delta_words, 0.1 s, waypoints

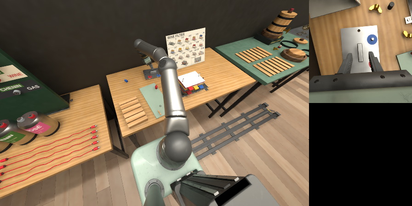R -23 593 790, 39 91 10, 25 -1 -97, 40. Base. Camera 677, 0 83 56, 100 0 0

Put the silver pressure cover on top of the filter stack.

R down 1 tipaway 0 B500500500
